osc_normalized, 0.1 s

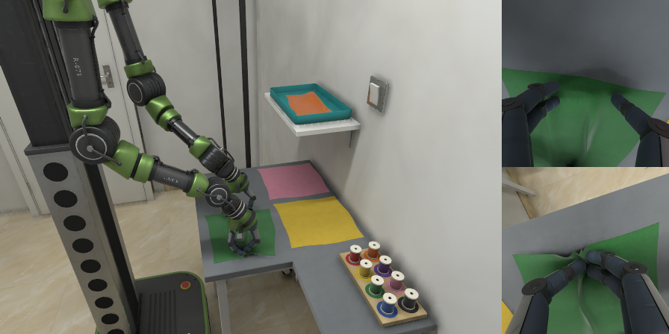R 387 -248 16, 0 0 -100, -98 20 0, 0, tips 0 -8 143, 12 9 145, -12 8 145. L 403 -50 25, 0 0 -100, 100 -1 0, 69, tips 0 44 145, 12 -43 147, -12 -42 147. Base. Camera 263 -1042 777, 17 85 -50, 98 -21 -3

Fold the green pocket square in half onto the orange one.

[0.000, 0.000, 0.000, 0.000, 0.000, 0.000, 1.00, 0.000, 0.000, 0.000, 0.000, 0.000, 0.000, 0.000, 0.000, 0.000, -0.001, 0.001, -0.010, 0.000, 0.000, 0.000, -0.10, 0.000, 0.000, 0.000, 0.000, 0.000, 0.000, 0.000, 0.000, 0.000, 0.000, 0.000, 0.000]
